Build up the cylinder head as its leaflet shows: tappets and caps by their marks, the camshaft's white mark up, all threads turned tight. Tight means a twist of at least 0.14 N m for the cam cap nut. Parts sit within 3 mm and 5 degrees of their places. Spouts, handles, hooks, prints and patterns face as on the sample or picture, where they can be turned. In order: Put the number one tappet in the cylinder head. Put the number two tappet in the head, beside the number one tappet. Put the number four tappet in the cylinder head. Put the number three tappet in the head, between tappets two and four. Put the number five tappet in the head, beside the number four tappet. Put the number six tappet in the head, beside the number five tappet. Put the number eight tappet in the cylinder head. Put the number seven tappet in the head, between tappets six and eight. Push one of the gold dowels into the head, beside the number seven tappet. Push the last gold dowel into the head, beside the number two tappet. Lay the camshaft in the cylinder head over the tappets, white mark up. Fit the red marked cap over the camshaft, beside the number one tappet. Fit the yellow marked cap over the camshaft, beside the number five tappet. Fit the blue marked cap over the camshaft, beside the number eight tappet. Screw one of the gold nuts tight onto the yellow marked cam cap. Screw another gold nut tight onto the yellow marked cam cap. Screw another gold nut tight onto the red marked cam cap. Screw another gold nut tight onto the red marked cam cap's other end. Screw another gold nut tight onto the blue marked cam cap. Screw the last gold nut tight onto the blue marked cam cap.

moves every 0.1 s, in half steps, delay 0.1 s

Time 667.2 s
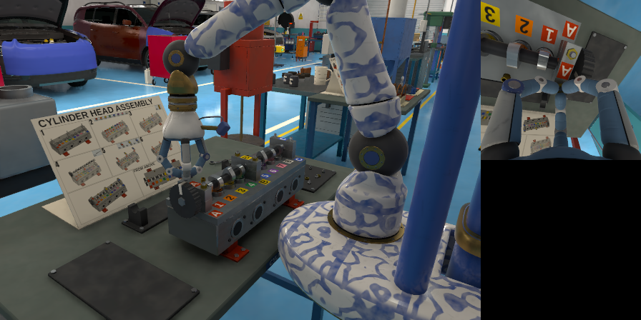C521 R471575426501599485419492441008t500488631i510505631m489506630e542474431

R500504500502614484500
R500504500502614484500
R500504500500614484500
R502504498502614484500
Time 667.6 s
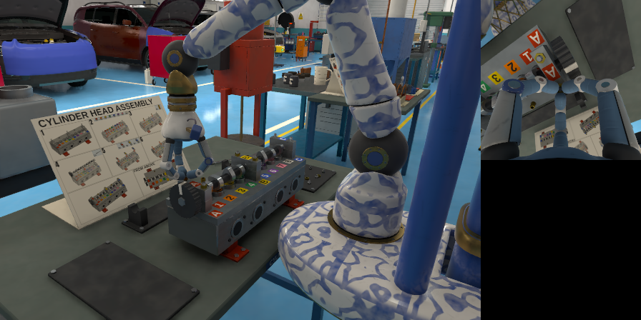C521 R471575427502599485402505520008t500487631i510505631m489505630e542474428

R502504498502614482500t500507495m507496496
R502504498502614482500
R502504498502614484500
R502504498502614484500
